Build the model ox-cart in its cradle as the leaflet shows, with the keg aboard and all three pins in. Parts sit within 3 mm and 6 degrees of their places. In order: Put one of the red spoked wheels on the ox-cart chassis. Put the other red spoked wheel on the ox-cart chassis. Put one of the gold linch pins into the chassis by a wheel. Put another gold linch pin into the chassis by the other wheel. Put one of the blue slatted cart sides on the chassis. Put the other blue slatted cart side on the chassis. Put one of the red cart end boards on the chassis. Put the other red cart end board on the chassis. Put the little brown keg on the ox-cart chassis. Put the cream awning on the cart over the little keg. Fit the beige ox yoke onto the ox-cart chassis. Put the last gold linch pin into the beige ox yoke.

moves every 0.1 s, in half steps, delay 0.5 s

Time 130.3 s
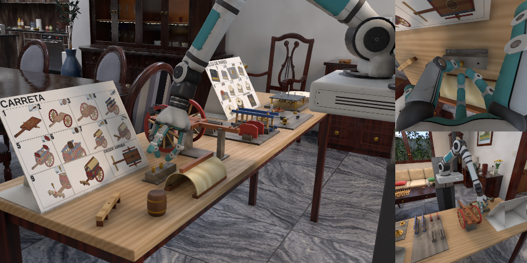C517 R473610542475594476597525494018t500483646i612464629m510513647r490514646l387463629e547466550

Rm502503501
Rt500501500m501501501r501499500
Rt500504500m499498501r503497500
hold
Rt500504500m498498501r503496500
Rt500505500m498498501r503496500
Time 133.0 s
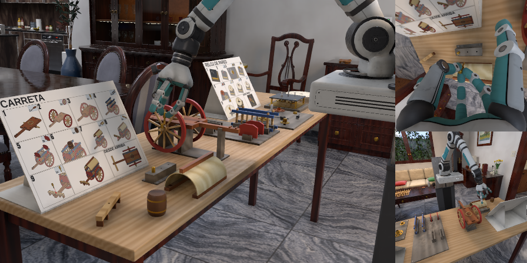C517 R475575551473594477596525489005t500489646i592470644m506508645r494509646l410471645e564448550

R529474598501506501500
R530474596501506499500
R529474598501504499500
R529474598501504501500
R529476598501506501500
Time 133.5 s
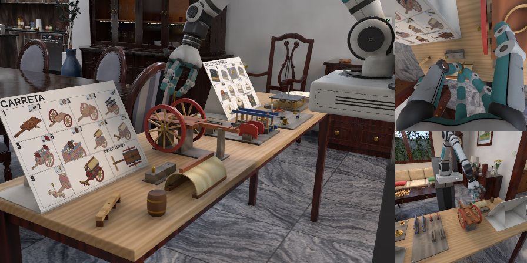C517 R482565576472594479596525485005t500489645i590471645m506508645r494509646l411471645e573443558

R529476598500506500500
R527482596501506499500
R525500594503506500500
R522522585501506501500
R515550561501506501500
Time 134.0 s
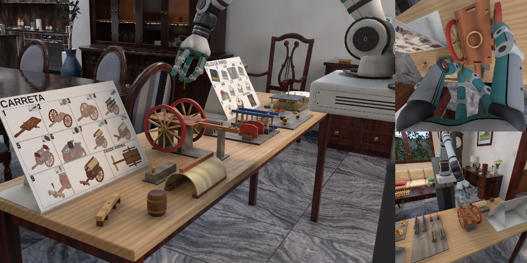C517 R489558604470594481595526481005t500489645i590471645m506508645r494509646l411471645e578443567

R507574533
R499584507501504501500
R493582493501504501500
R493580484
R494574483501502501500
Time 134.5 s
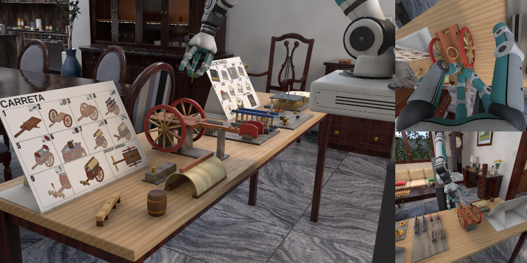C517 R495559629469594483593526475005t500489645i590471645m506508645r494509646l411471645e579447578

R496560487501504501500
R497542491
R500520494
R501504499500500500500
hold
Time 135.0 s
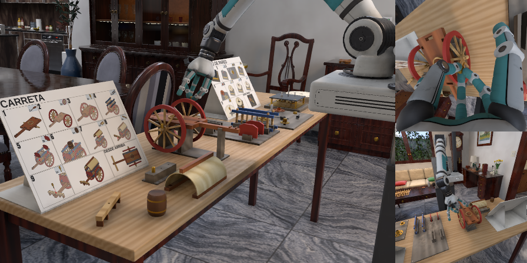C517 R494582629469594484593527473005t500489645i589471645m506508645r494509646l411471645e571457585

Rt500519487r512482485
hold
R501498499499500499500
R501498499496500496500
R501498501496500496500
R501496501496500496500
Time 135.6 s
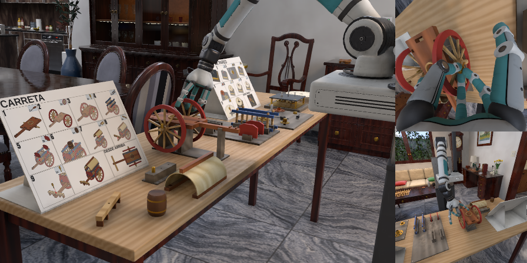C517 R493590628468594485592527472005t500489646i589471645m506508645r494509646l411471645e568461587

R501496501494500497500
R503498500494498497500
R501498499496500496500
R500498497496500496500
R500504497
R500508497
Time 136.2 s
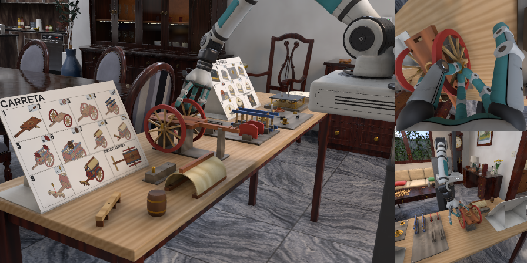C517 R493590628471594482593523471005t500489646i589471645m506508645r494509646l411471645e567463588

R500508500
R500508500
R500510500
R501510499
R501508499
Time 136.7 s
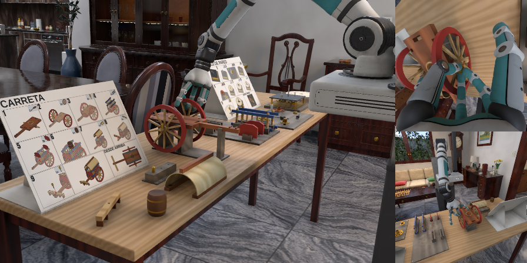C517 R493590628474594478594519471005t500489646i589471645m506508645r494509646l411471645e566465589

R501508499
R501508501
R501510501
hold
R501502499
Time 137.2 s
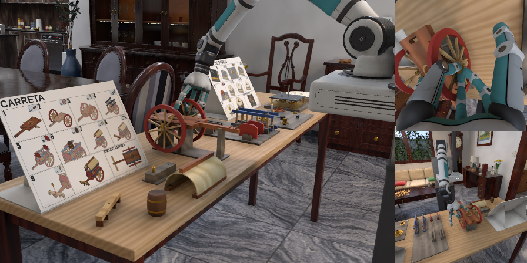C517 R492594628474594478594519471005t500489646i589471645m506508645r494509646l411471645e565467590

hold
hold
Rt500519488m488485487r512481485
hold
Rt500510494m494492494r506490493
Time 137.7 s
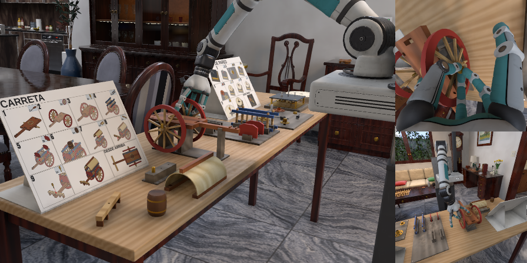C517 R492596628474594478594519471005t500489646i589471645m506507645r494509646l411471645e564468590

R503498500t500500499m500500501r501500500
Rm500501500r500501500
Rt500500499m501501500
Rt500500499r500501499
Rm501501499r500501499
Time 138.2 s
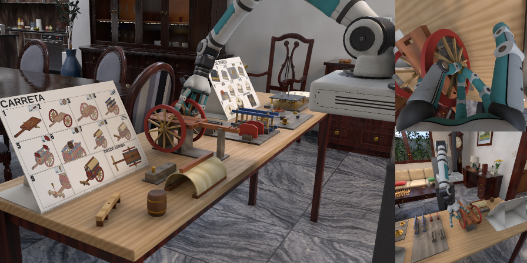C517 R492596628474594478594519471005t500489646i589471645m506507645r494509646l411471645e564468590

Rt500498500m502502500r499502500
Rt500497500m502503500r499502500
R503492500t500498500i502499499l498499499
R506484503t500499501i512496493r499501500l488496493
R507480504i513496492m501502501r499501500l484495491
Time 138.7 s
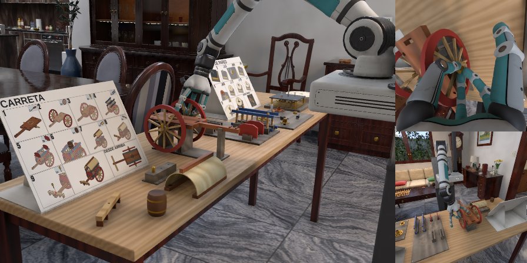C517 R492596628474594478594519471009t500487646i589471645m507509646r493511647l411471645e564468590

R507478504t500499501i513496492r499501500l485495490
R506482503i512496491l488496491
R504490501i510496492l496498496
Rl496499496
Ri504499496l496499496
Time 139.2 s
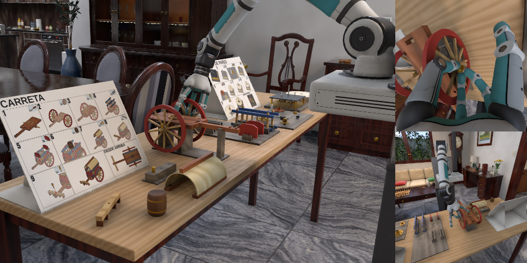C517 R493594628474594478594519471015t500484646i596469642m509512645r491513646l404469642e565467590

Rl496499496
Ri501500499
hold
Ri502499498
R501500499i504499496
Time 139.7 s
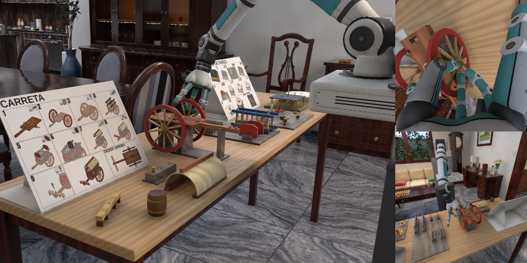C517 R494592629474594478594519471017t500483647i611464631m510513646r491514646l392465633e566465590

hold
hold
hold
R506478503501496501500t500497500m502503500r498502500
R513456507506492503500
R530440519518480504500t500498500
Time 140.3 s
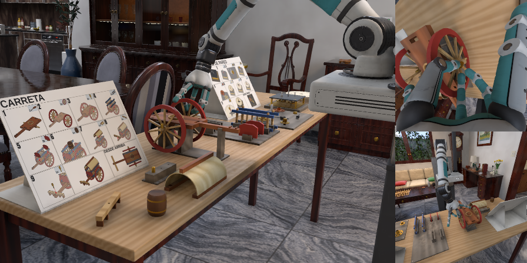C517 R494592629474594478594519471017t500483647i610464632m510513646r491514646l388464629e566465590

R548438529528468506500
R568458537538462505500
R582486546545460503500
R587508552547460502500
R591518553544460499500
